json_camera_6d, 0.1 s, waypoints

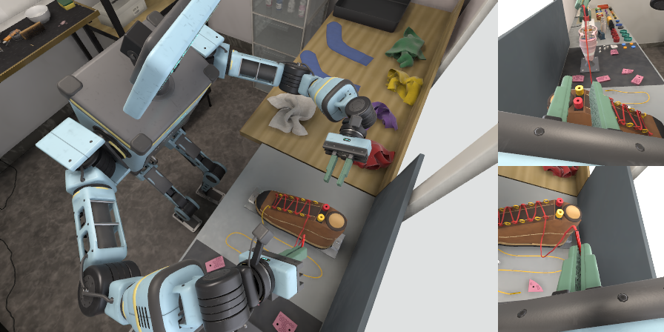R 103 179 528, 69 -8 72, 73 1 -69, 3. L 221 35 667, -43 87 -22, -79 -25 56, 24. Base. Camera 876, -4 -49 -87
{"right": {"position": [0.103, 0.179, 0.528], "rotation": [-0.047, -0.997, -0.066, 0.727, 0.011, -0.687], "gripper": 0.003}, "left": {"position": [0.221, 0.035, 0.667], "rotation": [-0.434, -0.417, -0.798, -0.789, -0.252, 0.560], "gripper": 0.024}, "base": [0.000, 0.000, 0.000]}

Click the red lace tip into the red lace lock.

{"right": {"position": [0.128, 0.158, 0.564], "rotation": [-0.091, -0.972, -0.217, 0.742, 0.079, -0.666], "gripper": 0.000}, "left": {"position": [0.221, 0.034, 0.666], "rotation": [-0.434, -0.417, -0.799, -0.789, -0.251, 0.560], "gripper": 0.024}, "base": [0.000, 0.000, 0.000]}
